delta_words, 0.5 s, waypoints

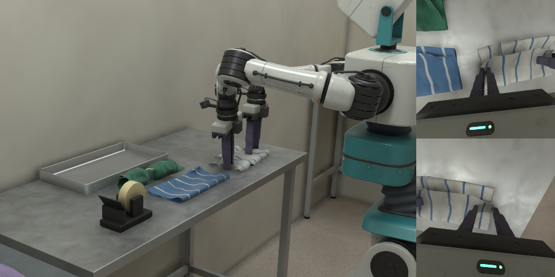R 175 612 1978, -3 100 -6, 45 7 89, 46. L 86 609 1793, 7 99 14, 45 -16 88, 8. Base. Camera 1446, 1 28 96, 100 -3 0

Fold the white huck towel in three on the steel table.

R left 3 down 2 near 2 tipaway 1 tipright 1 close 3 L down 2 tipaway 0 close 1 B500500500
